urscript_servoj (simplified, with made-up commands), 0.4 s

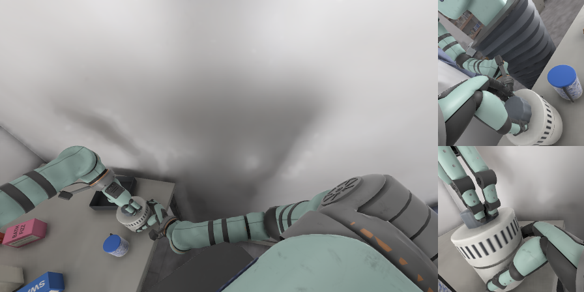R joints 16 14 -62 87 115 48 -37, 409 61 828, 43 80 -42, 88 -47 0, 81, tips 12 -9 104, 18 86 105, 4 85 106. L joints 69 34 -76 76 142 -96 -71, 410 74 914, 0 1 -100, 84 54 1, 40, tips 11 -10 104, 18 -61 105, 3 -62 105. Torso joints 332. Base. Camera 84 -44 1460, 55 -38 -75, -54 -84 3
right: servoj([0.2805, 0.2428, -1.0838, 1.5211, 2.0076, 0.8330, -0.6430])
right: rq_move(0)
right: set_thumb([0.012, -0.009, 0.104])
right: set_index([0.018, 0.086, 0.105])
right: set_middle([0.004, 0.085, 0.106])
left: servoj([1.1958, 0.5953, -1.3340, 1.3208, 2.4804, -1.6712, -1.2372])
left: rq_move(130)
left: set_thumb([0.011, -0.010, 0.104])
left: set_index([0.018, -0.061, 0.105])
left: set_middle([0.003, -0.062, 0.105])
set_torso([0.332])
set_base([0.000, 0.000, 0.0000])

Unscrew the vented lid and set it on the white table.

right: servoj([0.2800, 0.2404, -1.0839, 1.5155, 2.0049, 0.8334, -0.6411])
right: rq_move(43)
right: set_thumb([0.012, 0.036, 0.103])
right: set_index([0.017, 0.061, 0.108])
right: set_middle([0.003, 0.063, 0.105])
left: servoj([1.1048, 0.8369, -1.3483, 1.6799, 2.0326, -0.9588, -0.6361])
left: rq_move(176)
left: set_thumb([0.015, -0.032, 0.100])
left: set_index([0.017, -0.047, 0.101])
left: set_middle([0.003, -0.054, 0.102])
set_base([0.000, 0.000, -0.0003])
